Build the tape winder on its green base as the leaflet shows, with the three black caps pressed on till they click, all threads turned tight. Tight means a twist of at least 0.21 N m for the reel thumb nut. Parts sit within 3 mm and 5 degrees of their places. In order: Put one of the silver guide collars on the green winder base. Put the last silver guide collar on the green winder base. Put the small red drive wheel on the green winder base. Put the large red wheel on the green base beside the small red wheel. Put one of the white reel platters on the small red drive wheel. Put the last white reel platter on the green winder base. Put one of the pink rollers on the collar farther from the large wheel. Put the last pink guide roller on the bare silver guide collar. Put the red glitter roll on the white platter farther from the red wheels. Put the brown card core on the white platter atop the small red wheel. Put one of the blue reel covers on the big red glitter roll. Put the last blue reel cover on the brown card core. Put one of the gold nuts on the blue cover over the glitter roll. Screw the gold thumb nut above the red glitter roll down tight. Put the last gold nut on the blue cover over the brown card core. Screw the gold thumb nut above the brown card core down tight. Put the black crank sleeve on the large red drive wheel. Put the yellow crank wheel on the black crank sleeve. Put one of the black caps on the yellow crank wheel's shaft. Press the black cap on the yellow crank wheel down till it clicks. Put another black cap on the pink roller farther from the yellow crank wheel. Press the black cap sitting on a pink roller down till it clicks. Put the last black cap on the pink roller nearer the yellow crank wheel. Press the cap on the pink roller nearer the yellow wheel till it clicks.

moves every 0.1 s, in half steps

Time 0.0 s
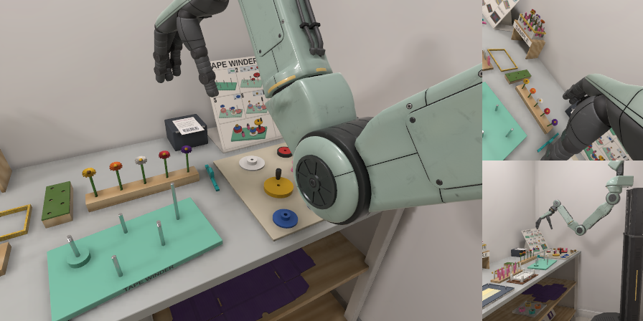C533 R475538382500600500423500564115t519487648i527625649m505626650r484626645e530542313

hold
B501500496
B502500486
B504500473
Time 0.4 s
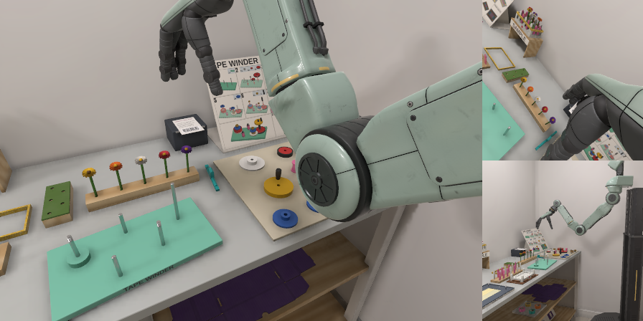C533 R478538385500600500425500566115t519487648i527625649m505626650r484626645e531542314

R503500503 B506500461
B507500451
R503500503 B508500445
B509500443
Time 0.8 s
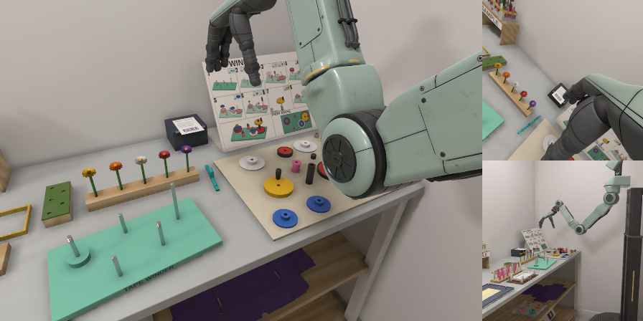C533 R500538401500600500436500577115t519487648i527625649m505626650r484626645e541542322

B509500443
B508500447
B506500455
B505500466
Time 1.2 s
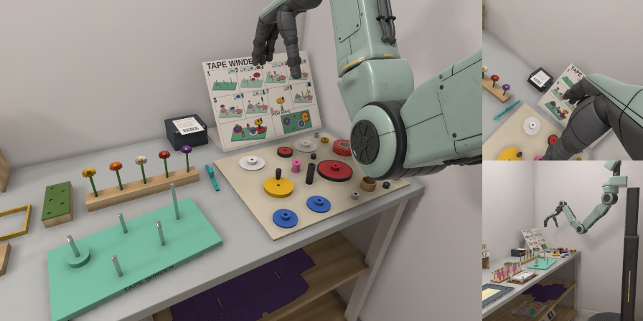C533 R523538414500600500448500585115t519487648i527625649m505626650r484626645e552542330

B503500478
R497500497 B502500490
R495500497 B505500491
B512500482
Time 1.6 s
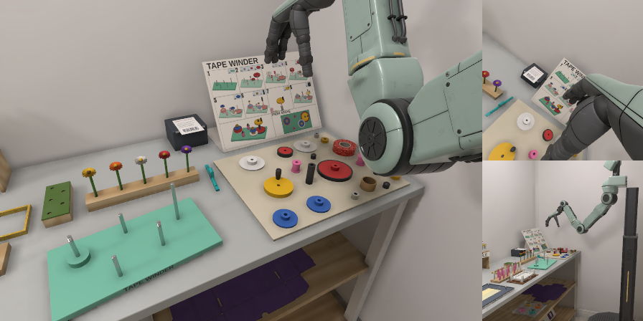C533 R529538416500600500452500588115t519487648i527625649m505626650r484626645e555542332

R500502503 B519499467
R502504509 B525499455
B530498448
R503500503 B532498445
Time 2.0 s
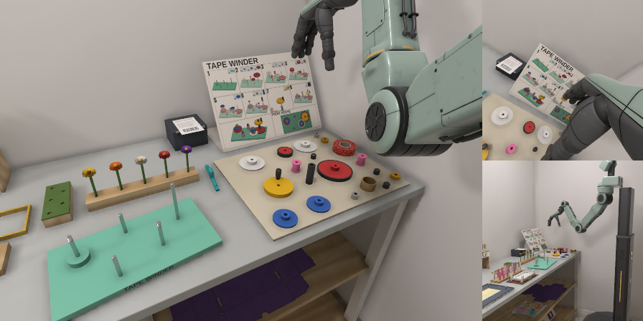C533 R549538433500600500465500594115t519487648i527625649m505626650r484626645e562542343

B532498445
B529499451
B524499459
B517499470
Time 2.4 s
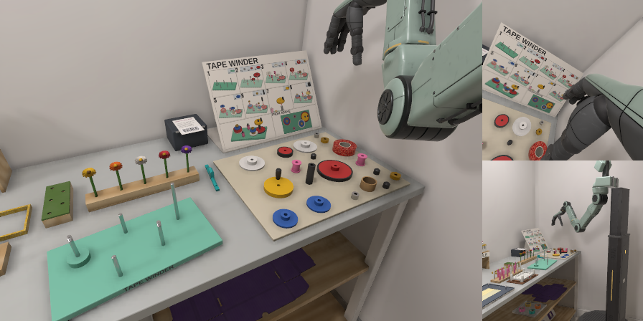C533 R569539444500600500477500597115t519487648i527625649m505626650r484626645e572542356

R499498496 B509499483
R496498496
hold
hold
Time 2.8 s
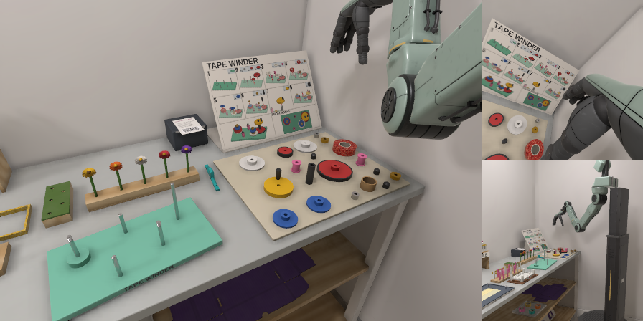C533 R573538446500600500480500598115t519487648i527625649m505626650r484626645e574542358

R500500500
hold
hold
hold
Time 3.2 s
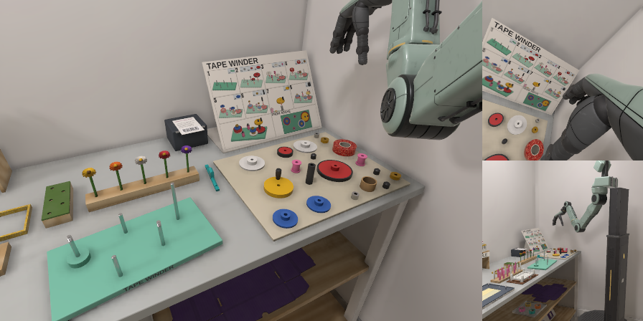C533 R573539446500600500480500598115t519487648i527625649m505626650r484626645e574542358

hold
B500500500
Ri501500500r500490501
Ri502500500m501500500r500456495
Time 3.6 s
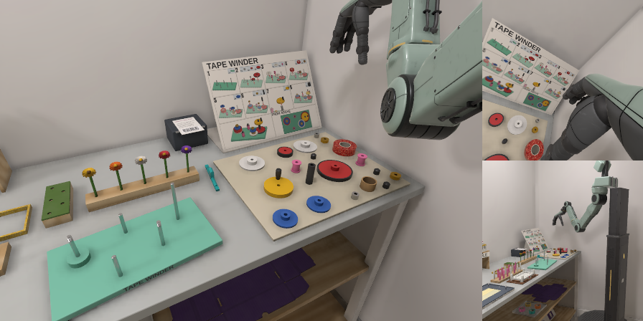C533 R573539446500600500480500598115t519487648i528625649m505626650r484618646e574542358

Ri503500500m502500500r502427464
Rm503500500r503440441
Rr503472448
Rr501496472
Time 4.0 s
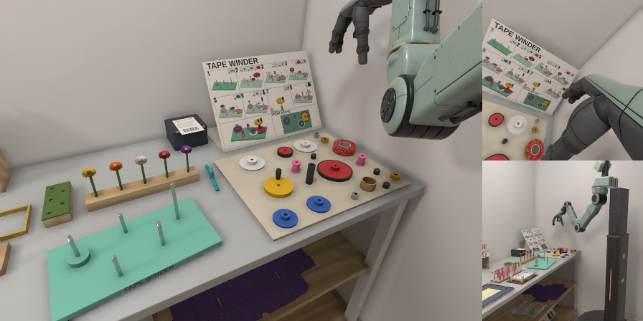C533 R573538446500600500480500598115t519487647i530625649m508626650r486548591e574542358

Rr500500490
Rr500500495
R500502492t500503501i500494501m500497500r500500498
R500506479t500507501i500491501m500493500
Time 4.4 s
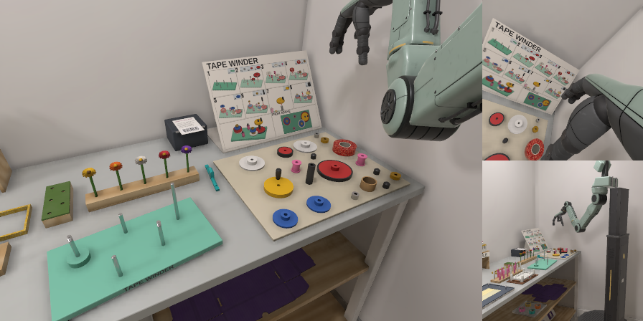C533 R573539445500600500480500598115t520489648i530621650m508624650r487548580e574542357

R501524462t500509501i500489500m500490500
R503550444t500510500i500490500m500489500
R504570432500502500500t500510500i500490500m500490500
R501576429t500510500i500490500m500490500
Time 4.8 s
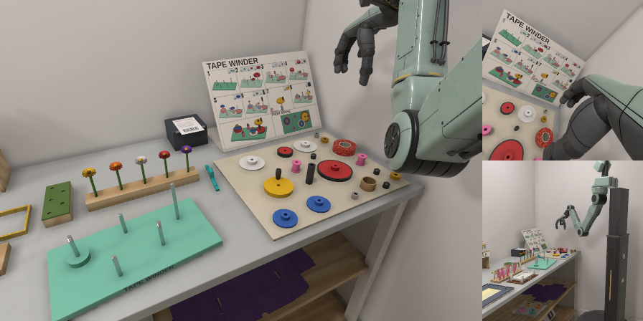C533 R574548434500600501480499598090t520500649i530608650m508612650r487548580e573552346

R501576429t500511500i500490500m500490500
R502576431t500511500i500490500m500489500
R504576432499502501500t500511500i500489500m500489500
R502576431t500510500i500489500m500489500
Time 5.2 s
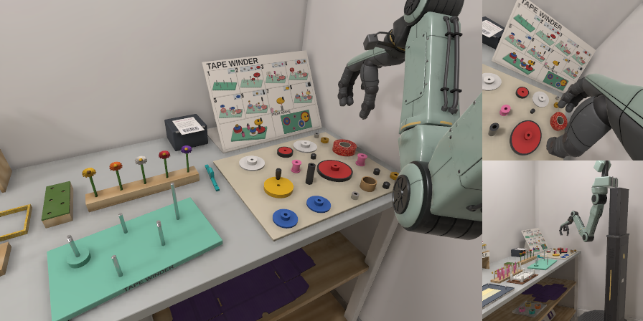C533 R574565419500600501481499598063t520514649i530595650m508598650r487548580e571563325

R501576429t500510500i500489500m500489500
R502576431t500509500i500495500m500489500
R502578431499502499500t500509500i500495500m500495500
R502576431t500503500i500496500m500495500
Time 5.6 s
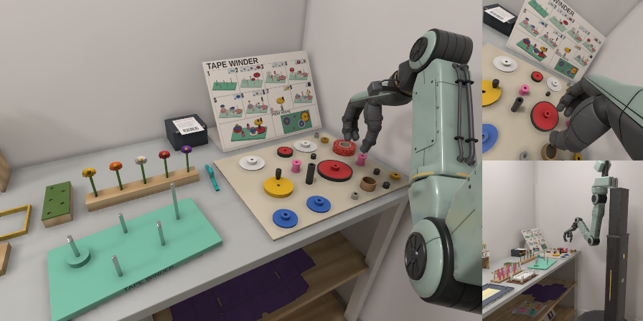C533 R575584401500600500482500598039t520527649i530584650m508585650r487548580e566570304

R502574434t500503500
R501568438t500503499i500498499
R501560450t501514497i500493498m500494498r500501497
R502548472t500502500i501500500m500499500r500500499
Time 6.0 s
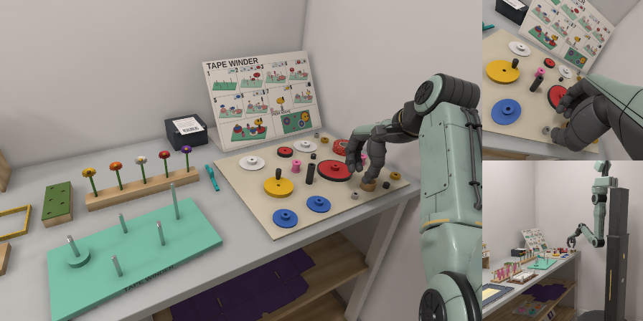C533 R575597390500600500483500598029t520532648i530580649m508581649r487548579e561571285

R499532490t500504499i500498500m500497499r500500499
Rt499495501i500504501m500502501r500500502
R500502500r500500501
R500500500500502500500
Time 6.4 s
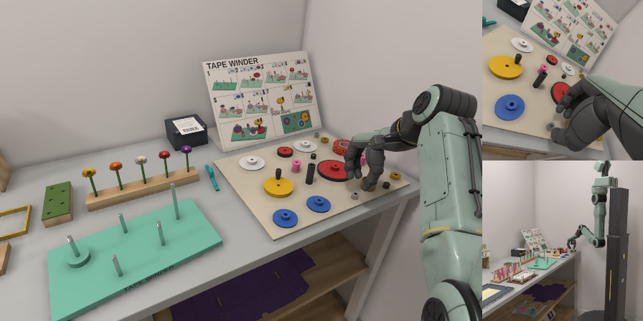C533 R575601389500600500483500598030t520532648i530581650m508581650r487548580e560571282

Rm500501500
hold
R501508501t500501500i500499500m500499500
R503522503t500505499i500498499m500497499r500500499
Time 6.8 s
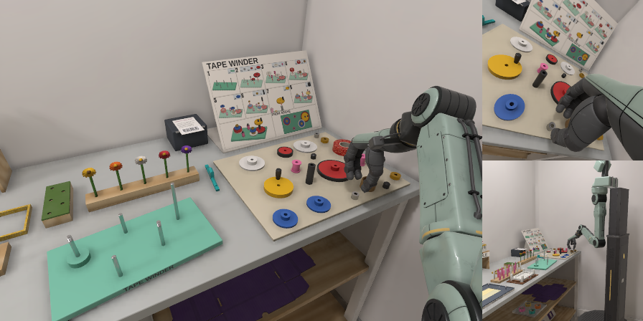C533 R575603389500600500483500599031t519531648i531581650m508581650r487548580e560571282

R503534503t500500501i500499500m500499500r500500501
R500542503t500503500i500498500m500499500r500500499
R500542503t500499501i500501501r500500501
R500534500t500503500i500497500m500496500
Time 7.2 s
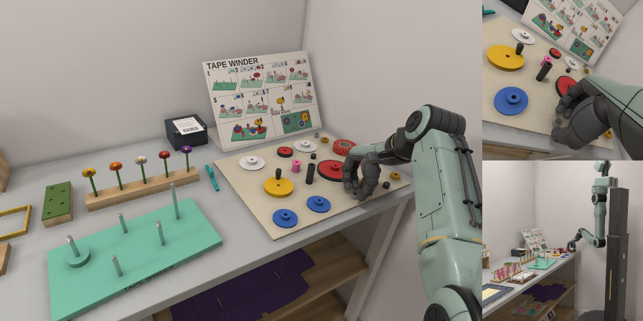C533 R575611390500600500483500599027t519533649i531580650m508579650r487548580e560571280

R500522500t500501500i500499500m500499500
Rt501506498i500497499m500498499r500500498
Rt500502500i500498500m500498500r500500499
Rt500501500i500499500m500499500
Rt500504500i500498500m500498500r500500498
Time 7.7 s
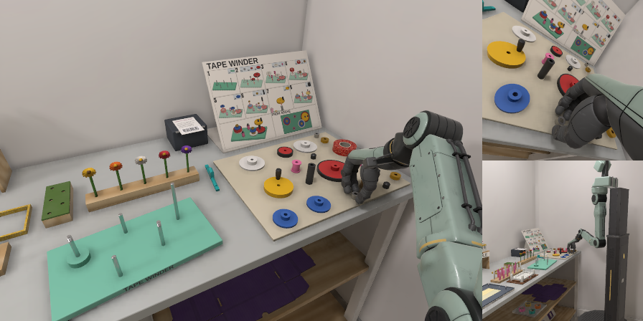C533 R575613389500600500483500599020t520537648i531577650m508576649r487548579e560571280

Rt500500501m500499500r500500501
Rt500503500i500496500m500496500
Rt499503500
Rt500505500i500496500m500496500
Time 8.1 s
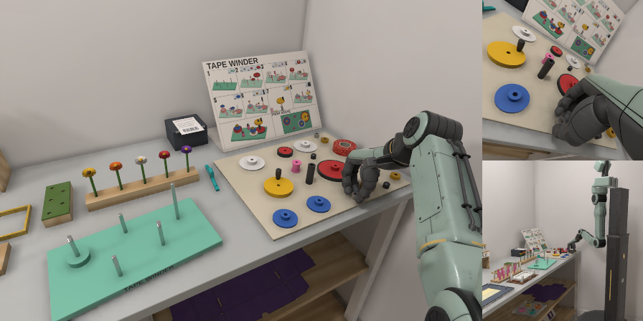C533 R575613389500600500483500599014t520540648i531574650m508573649r487548580e560571280

Ri500496500m500496500
Rt500498500i500496500m500501500
Ri500496500
Ri500495500
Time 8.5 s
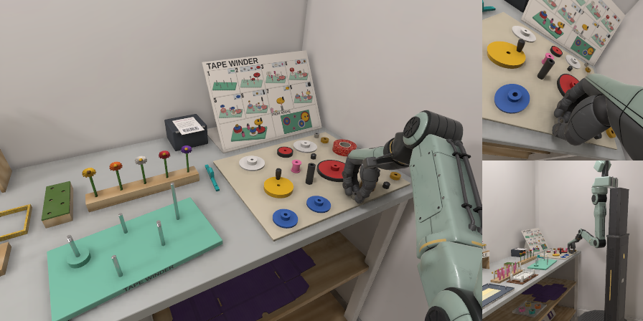C533 R575613389500600500483500599012t520539649i531569650m508573650r487548580e560571280

Rt500504499i500500499m500498500
Rt500508498i500500499m500496499r500500497
Rt501510498i499500499m500496499r500500496
Rt500508498m500496498
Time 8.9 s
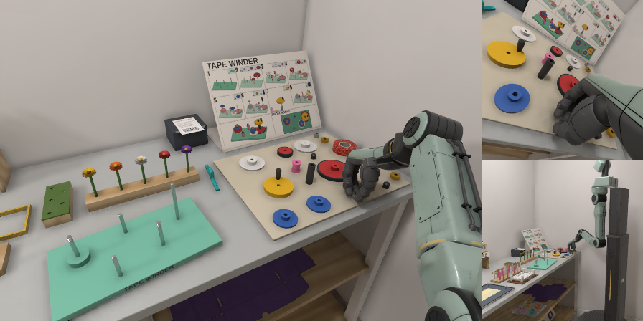C533 R575613389500600500483500599008t520543648i530568649m508572650r487548577e560571280

Ri500498499m500495498r500500497
Rr500500497
Rr500500497
R500496500r500501497
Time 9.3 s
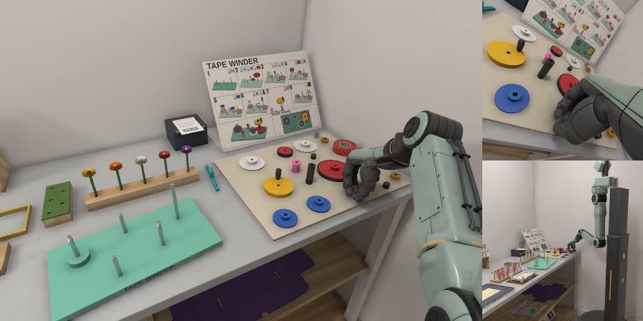C533 R575613390500600500483500599008t520543648i531567649m509572650r487548573e560571280

R500474500i499499500r500501497
R497448500500498500500
R486422496500496500500r500501497
R471410491499494501500
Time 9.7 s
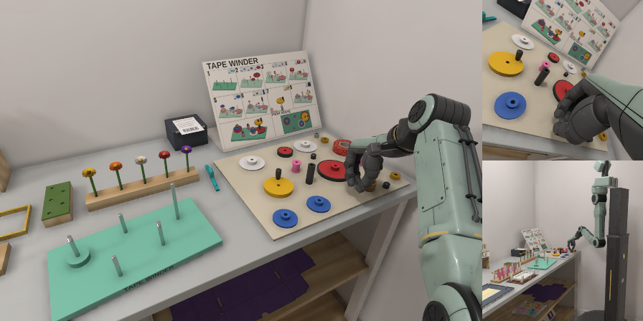C533 R575605389500600500482500598008t520543648i530568649m509572650r487550570e560571282

R446418484499492501500t500508498i500497500m499494498r500501498
R423434477499488501500t500509497i500497499m499493497r500502498
R405460472500484500500
R398480470500482500500t500509497i499497499
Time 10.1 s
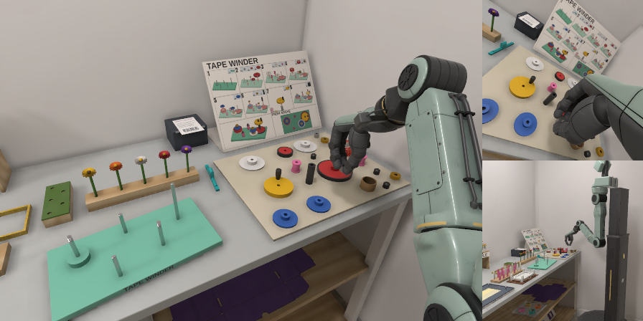C533 R559588385500600501474499596007t520543648i531567649m508572650r486552567e561571281

R396494467499482501500
R396500467499482501500
R396500467500482503500
R396502465500482503500
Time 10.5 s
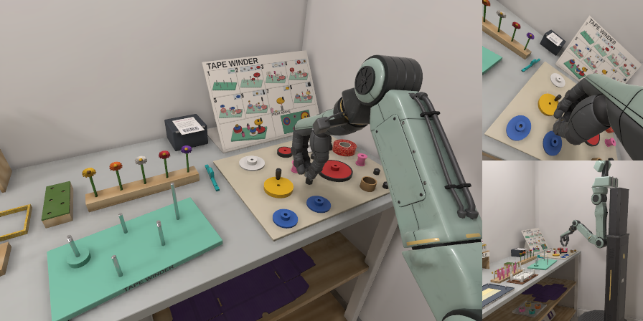C533 R536587378501600500461500592007t520543648i530567649m508572650r486552567e564571277

R396502462499482501500
R397500460499480501500
R397500460500480503500
R397502458500482503500
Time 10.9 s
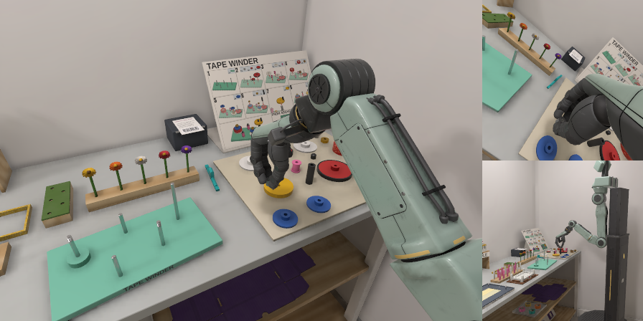C533 R514587369501600500449500586007t520543648i530567649m508572650r486552567e566571278

R399502456500482503500t499509498
R400500455500482503500
R401500452499482501500
R401500449499482501500
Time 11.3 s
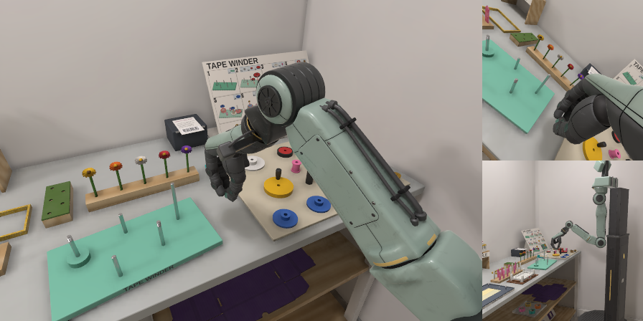C533 R492587359501600501438500578007t520543649i530567649m508572650r486552567e565571283

R402500448498482504500
R404500447498482504500
R404500444499480501500
R404502444499480501500
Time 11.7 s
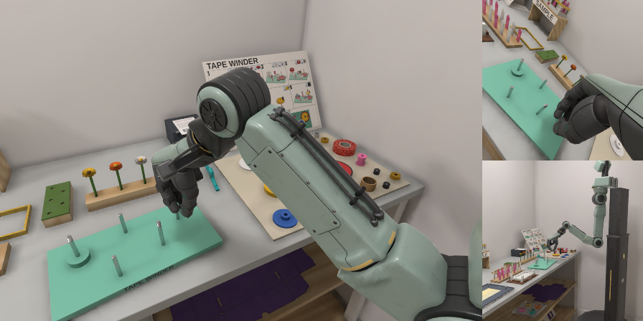C533 R474587349500600500429500570007t520543649i530567649m508572650r486552567e559571289

R404502444499482501500
R407502444499482501500
R414508446499484501500
R426518454500486503500
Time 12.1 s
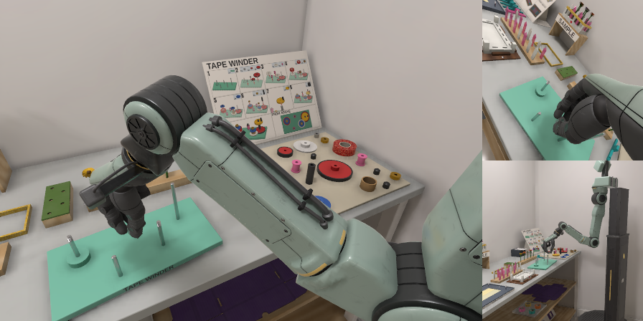C533 R453588337501600500420500560007t520543649i530567649m508572650r486552567e549570292

R452530470500490503500
R481536488
R495526497
Rt498507497i500498499m500494498
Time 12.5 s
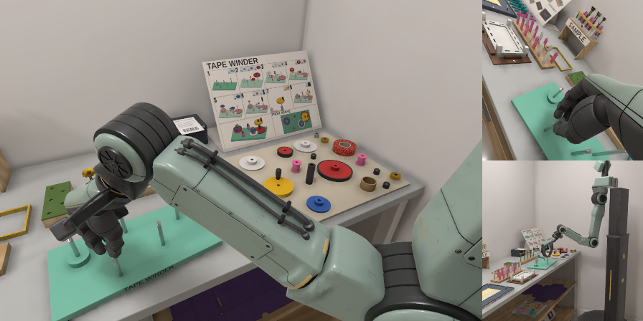C533 R445594331500600500417500556007t520543649i530567649m508572650r486552567e547570292

Rt498506498i500499499m500495498
hold
hold
R501504499i500499500
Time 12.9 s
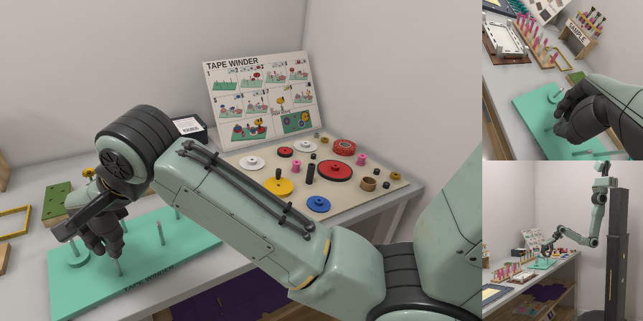C533 R444594331500600500417500556008t519543648i530567649m508572650r486552567e547570292

R501508499
R501508499500498500500
R500508500
R500510500t500508498m500494498
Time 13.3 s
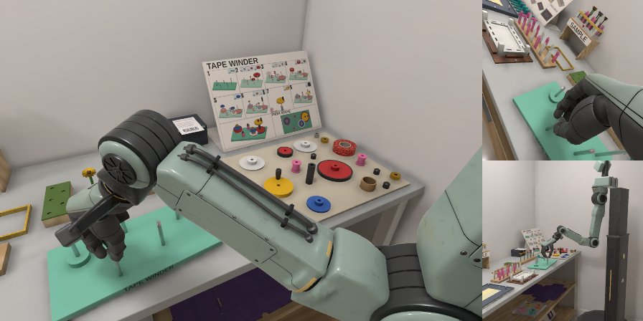C533 R445596331500600500416500555008t519543648i530567649m508572650r486552567e548570292

R500510500
R500510500
R500510500m500493497
hold
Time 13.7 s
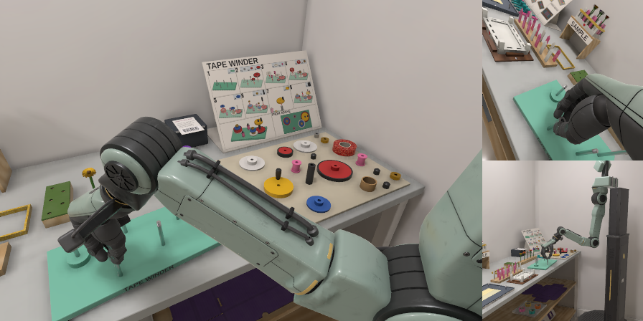C533 R445598331500600500416500555007t519543648i530567649m508573650r486552567e549570291

Ri500498499
Rt500508497
Rt500509497
R500502500m499492497
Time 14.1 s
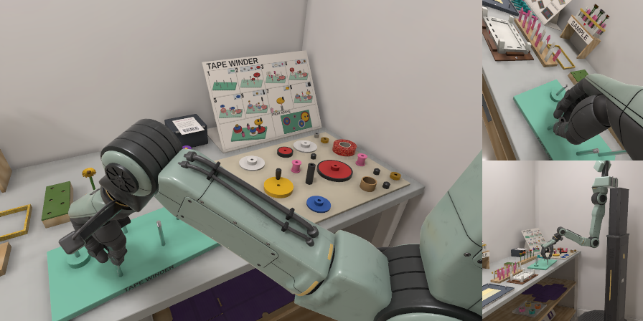C533 R445599331500600500416500555007t519543648i531566649m508572650r486552567e549571291

R500516500
R500530500i499498500
R500540500
R503544500t500507498i499499500m500494498
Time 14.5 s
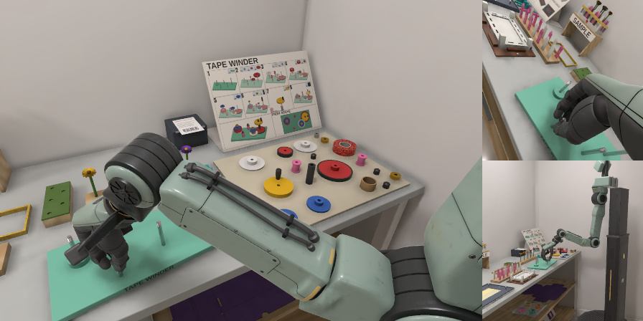C533 R445604331500600500416500555007t519543648i530566649m508572650r486552567e551571291

R503538500t500502499i500500499m500498499
R501528499t500501500m500499500
R500516500t500499500i501500500m500500499
R500504500i500501500m500501500
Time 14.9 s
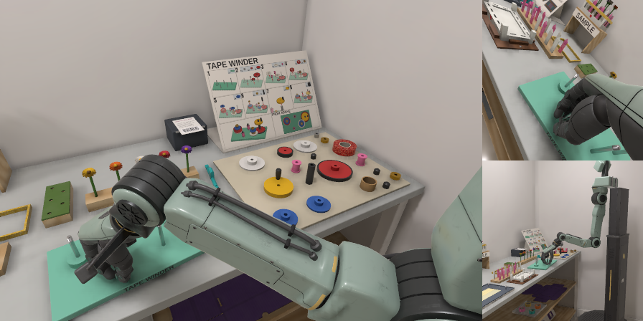C533 R445611331500600500416500555009t519542648i531567649m508573650r486552567e552571290

Rt500499500i500501500
Rt500497500i500503500m500503500
Rt500494500i500508501m500505500r500499503
Rr500497507
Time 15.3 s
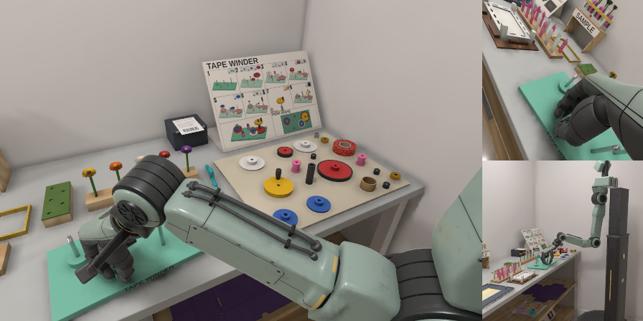C533 R445611331500600500416500555016t519539648i531571649m508577650r487552568e552571290

Ri500505501m500501500r500497508
Ri500502500r500498508
hold
Ri500501500r500500503
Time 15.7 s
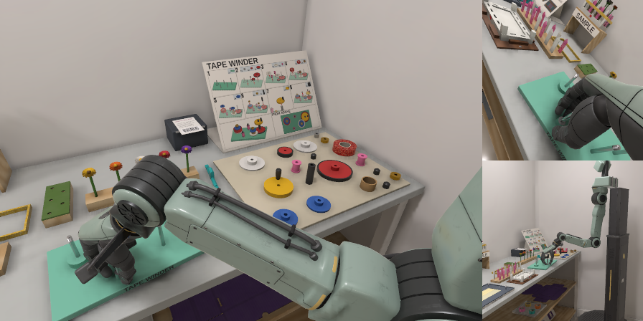C533 R445611331500600500416500555022t519536648i531576650m508578650r487549577e552571290

Rr500500502
hold
R500496500
R500474500
R500448500
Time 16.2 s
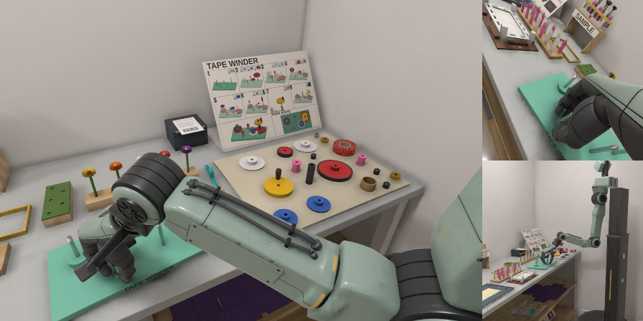C533 R445610331500600500416500555023t519536648i531577650m508578650r487548580e552571290

R501420501
R505402506499502499500
R522406521499508499500
R542420540500512500500t500498500i500502500m500502500
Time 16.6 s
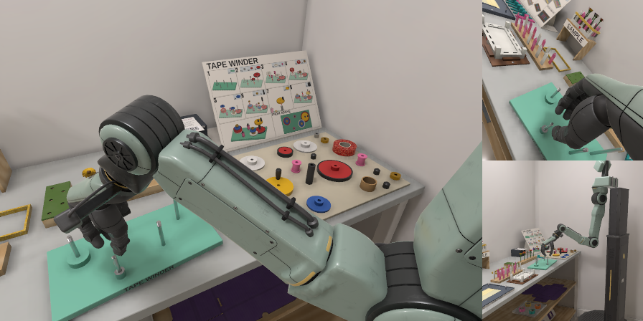C533 R447590333499600500418500557023t519536648i531577650m508578650r487548580e547570292

R563452559501518499500t500495500i500505500m500504500
R577480571500522497500
R581496575499522499500
R581500575499524499500
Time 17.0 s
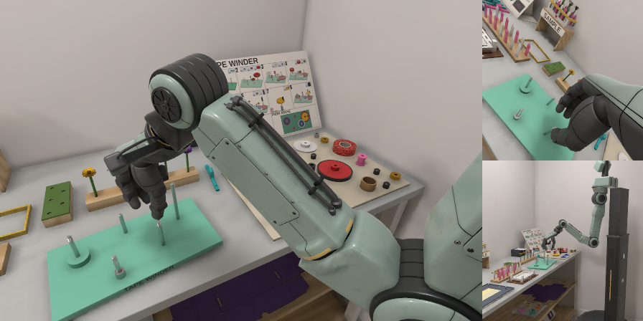C533 R462583347499600499427500568031t519531648i531581650m508582650r487549580e551571293

R581502575500524497500
R579502577501524499500
R581502578501524499500
R581502578501524499500
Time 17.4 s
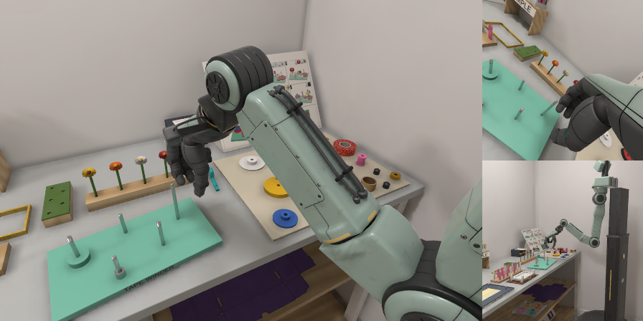C533 R479583363499600499440500580032t519531648i531582650m508582650r487549580e555571293

R579502579501524499500
R578502581501524499500
R576502579502524496500
R576502579502524496500
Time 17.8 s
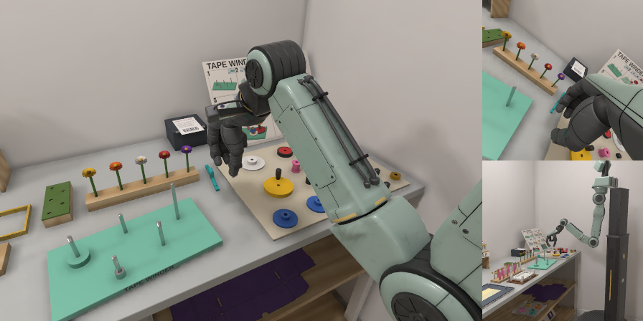C533 R496583380499600499455500589032t519531648i531582650m508582650r487549580e556571296

R575500581501524499500
R575500583501524499500
R573500585501524499500
R573502585501524499500
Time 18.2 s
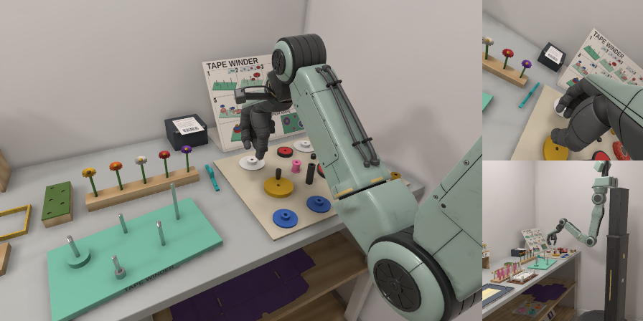C533 R512583398499600499472500596032t519531648i531582650m508582650r487549580e555570303

R570502585501524499500
R570500585501524499500
R570500585501524499500
R569500586501524499500
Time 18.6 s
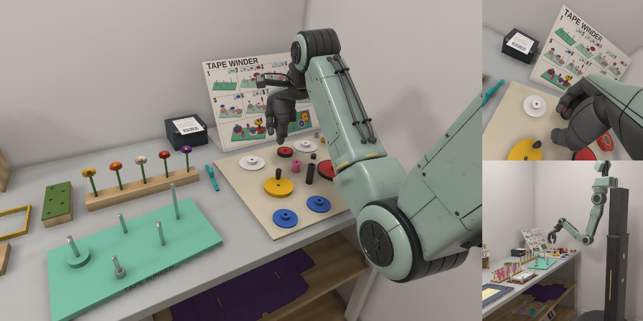C533 R527583416499600499489501599032t519531648i531582650m508582650r487549580e555567315

R569500589501524499500
R569500589501524499500
R566502589501524499500
R566502589501524499500
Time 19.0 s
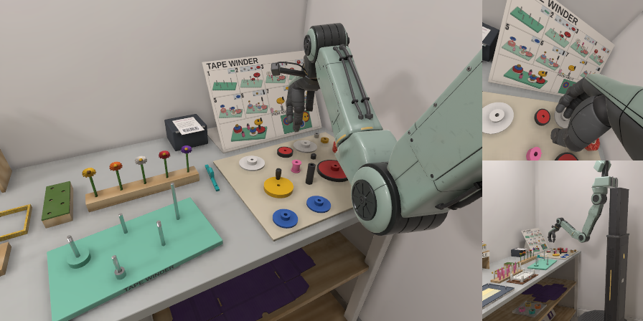C533 R542583435499600499507501600032t519531648i531582650m508582650r487549580e556562329

R565500590503524497500
R565500590503522497500
R565500590501522499500
R563502588501524499500
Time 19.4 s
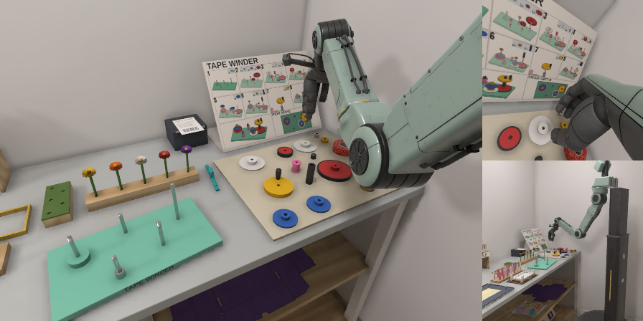C533 R554583452499600499521501598032t519531648i531582650m508582650r487549580e559554344

R561512585501524499500
R554528578501520499500
R542550562504516499500
R530570543504512499500
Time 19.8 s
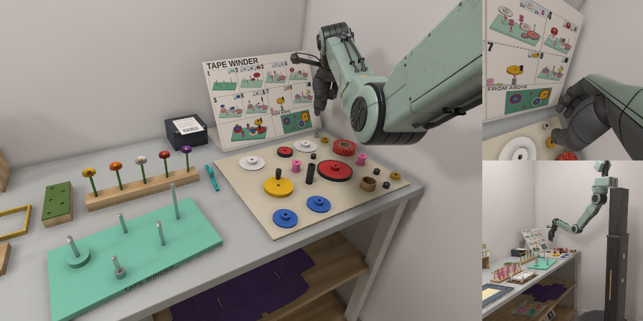C533 R567589471499600499538501593032t519531648i531582650m508582650r487549580e561544357

R516570524
R507554510
R501532501501502499500
hold
